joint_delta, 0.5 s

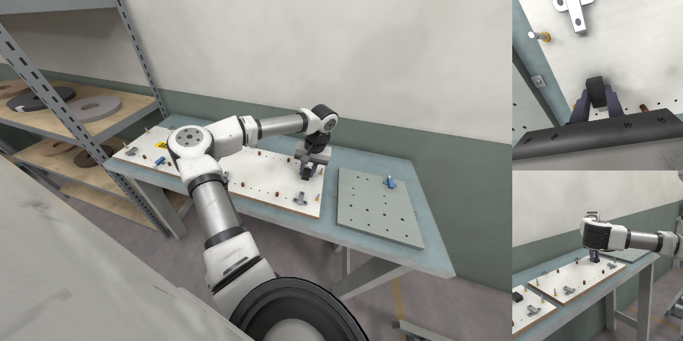R joints -62 101 90 104 79 87 -50, 730 84 18, 1 0 -100, -15 99 0, 27. Torso joints 578. Base. Head 28 46. Camera 241 38 493, 62 33 -72, 47 -88 0

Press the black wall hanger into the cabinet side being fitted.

R502500499495495504504515 T501 B500500500
